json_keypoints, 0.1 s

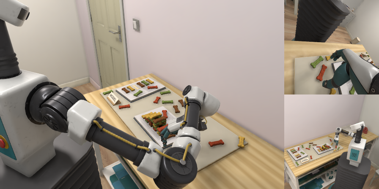R 346 -395 94, 0 0 -100, -28 96 0, 79, tips 15 0 124, 24 94 125, 7 93 125, -10 40 66, -22 39 60. Base. Camera -301 -613 734, 75 43 -51, 47 -88 -5
{"arm": {"points": [345.5, -395.3, 214.2, 359.5, -442.8, 94.3, 331.6, -348.2, 94.1], "thumb": [14.8, -0.1, 124.2], "index": [24.0, 93.5, 125.4], "middle": [6.5, 93.5, 125.2], "ring": [-9.6, 39.9, 65.7], "little": [-21.5, 38.6, 59.5]}, "base": [0.0, 0.0, 0.000]}

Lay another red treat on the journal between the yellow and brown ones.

{"arm": {"points": [347.8, -395.0, 182.1, 362.2, -442.2, 62.1, 333.4, -347.7, 62.1], "thumb": [14.9, -0.1, 124.3], "index": [23.9, 93.8, 125.4], "middle": [6.5, 93.9, 125.2], "ring": [-9.7, 40.0, 65.9], "little": [-21.3, 38.7, 58.7]}, "base": [-0.1, 0.0, 0.000]}
